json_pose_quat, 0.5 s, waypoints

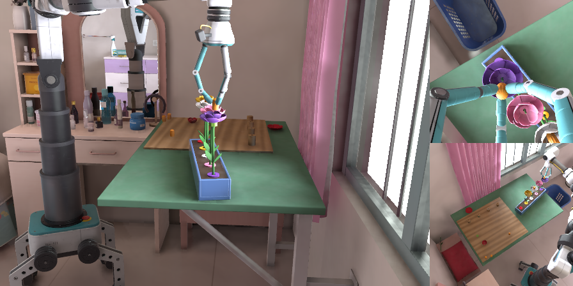R 417 -788 1055, -1 2 -100, -11 99 2, 13, tips 0 -12 199, 12 7 199, -11 7 199. Base. Camera 22 -1792 1253, 35 89 -28, 93 -36 2
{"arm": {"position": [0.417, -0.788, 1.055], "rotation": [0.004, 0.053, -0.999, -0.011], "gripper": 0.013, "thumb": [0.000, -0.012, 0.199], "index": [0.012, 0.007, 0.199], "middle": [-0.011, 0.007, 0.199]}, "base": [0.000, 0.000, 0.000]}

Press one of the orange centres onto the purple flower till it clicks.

{"arm": {"position": [0.419, -0.790, 1.050], "rotation": [0.003, 0.054, -0.999, -0.003], "gripper": 0.000, "thumb": [0.000, -0.002, 0.196], "index": [-0.001, -0.001, 0.193], "middle": [0.002, -0.001, 0.194]}}
